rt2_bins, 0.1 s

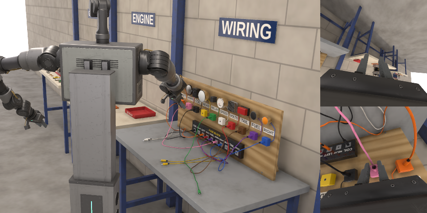R 768 -345 201, 38 -52 -76, 81 59 0, 22. L 383 487 137, 69 -18 -71, 26 97 0, 30. Base. Camera -1596 -484 865, 95 12 -27, 13 -99 3

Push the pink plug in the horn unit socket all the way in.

0 130 125 130 128 128 128 204 128 128 128 128 128 128 186 128 128 128
